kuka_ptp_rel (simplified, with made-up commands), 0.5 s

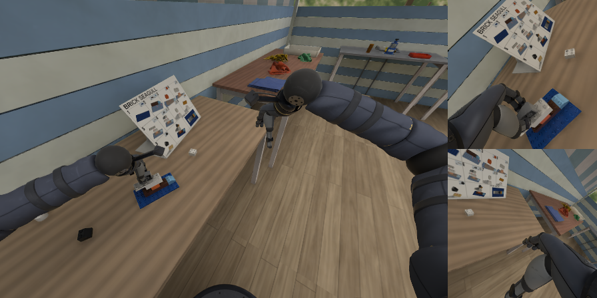R joints 86 50 -68 113 -117 90 -122, 547 -195 242, 0 0 -100, 100 0 0, 96, tips 15 -12 123, 21 106 124, 4 106 125, -13 107 122, -28 104 102. L joints 62 54 -66 120 39 -92 79, 525 246 94, 0 0 -100, -94 -35 0, 11, tips 16 -30 124, 23 -62 125, 6 -52 126, -10 -43 56, -22 -42 51. Torso joints 603. Base. Camera 133 -9 561, 74 -8 -67, -11 -99 0

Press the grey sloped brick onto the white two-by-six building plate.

L: PTP_REL {A1 -0.53, A2 -0.02, A3 -0.23, A4 -0.24, A5 -0.56, A6 0.53, A7 0.12}
L: GRIP(0.0)
L: SET_thumb({thumb_x 0.0, thumb_y -1.7, thumb_z -0.4})
L: SET_middle({middle_x -0.2, middle_y 1.5, middle_z -0.4})
